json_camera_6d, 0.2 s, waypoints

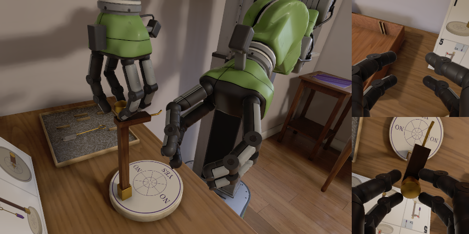R -94 -20 385, -10 86 50, 85 33 -41, 21, tips 18 -19 146, 18 19 146, -18 19 146, -18 -19 147. L 21 52 253, -53 77 -36, -82 -35 45, 36, tips 18 26 146, 18 -26 147, -18 -26 147, -18 26 147. Camera 430, 10 -86 -49
{"right": {"position": [-0.094, -0.020, 0.385], "rotation": [0.522, -0.379, 0.764, 0.848, 0.333, -0.413], "gripper": 0.021, "thumb": [0.018, -0.019, 0.146], "index": [0.018, 0.019, 0.146], "middle": [-0.018, 0.019, 0.146], "ring": [-0.018, -0.019, 0.147]}, "left": {"position": [0.021, 0.052, 0.253], "rotation": [-0.221, -0.533, -0.817, -0.822, -0.349, 0.450], "gripper": 0.036, "thumb": [0.018, 0.026, 0.146], "index": [0.018, -0.026, 0.147], "middle": [-0.018, -0.026, 0.147], "ring": [-0.018, 0.026, 0.147]}}

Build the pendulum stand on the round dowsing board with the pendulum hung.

{"right": {"position": [-0.093, -0.020, 0.385], "rotation": [0.070, -0.491, 0.868, 0.993, 0.120, -0.012], "gripper": 0.021, "thumb": [0.019, -0.018, 0.146], "index": [0.018, 0.019, 0.147], "middle": [-0.018, 0.019, 0.146], "ring": [-0.018, -0.019, 0.146]}, "left": {"position": [0.021, 0.052, 0.253], "rotation": [-0.222, -0.533, -0.817, -0.822, -0.348, 0.450], "gripper": 0.036, "thumb": [0.018, 0.027, 0.147], "index": [0.018, -0.026, 0.147], "middle": [-0.018, -0.026, 0.147], "ring": [-0.018, 0.026, 0.147]}}
